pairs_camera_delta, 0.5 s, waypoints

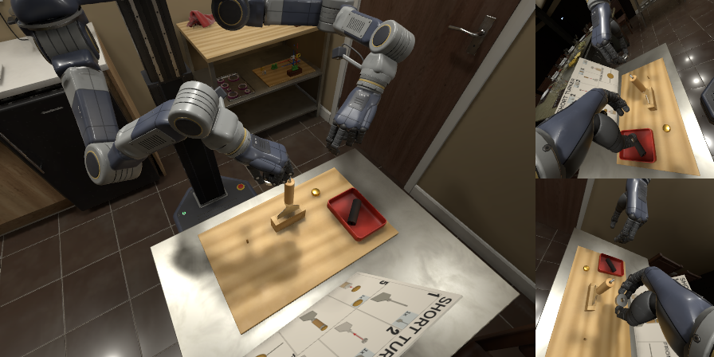R 3 0 583, 4 63 78, 100 -9 3, 20, tips 15 29 124, 24 65 125, 6 64 125, -10 43 56, -22 42 51. L 184 -92 655, 3 63 78, 62 -62 48, 44, tips 15 -17 124, 24 -76 125, 7 -76 125, -10 -40 66, -21 -39 59. Base. Camera 1521, -4 -62 -78

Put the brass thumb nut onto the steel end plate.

R: position x=+49 y=-21 z=+26 rotation rx=+0.3 ry=+3.2 rz=+3.5 grip=-15 thumb thumb_x=+1 thumb_y=+9 thumb_z=-2 index index_x=-1 index_y=-6 index_z=-1 middle middle_x=+0 middle_y=-3 middle_z=-1 ring ring_x=+0 ring_y=+1 ring_z=-1 little little_x=+0 little_y=+0 little_z=-1 | L: position x=+13 y=-5 z=+7 rotation rx=+0.4 ry=+1.5 rz=+1.4 grip=+1 thumb thumb_x=+0 thumb_y=+0 thumb_z=+0 middle middle_x=+0 middle_y=+0 middle_z=+0 ring ring_x=+0 ring_y=+0 ring_z=+0 little little_x=+0 little_y=+0 little_z=+0 | base forward=+0 left=+0 turn_left=+0.0
